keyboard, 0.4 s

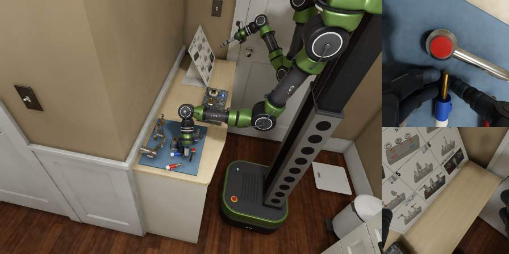R 299 701 1465, -34 77 55, 85 0 52, 126, tips 0 -75 146, 12 74 147, -12 74 147. L 10 960 754, -7 100 1, 14 2 -99, 12, tips 0 14 143, 12 -14 145, -12 -15 145. Base. Camera 988, 3 71 70, 100 -5 0

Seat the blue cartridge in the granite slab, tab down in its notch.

L> z9 thumb 0 -2 0 index 0 1 0 middle 0 2 0
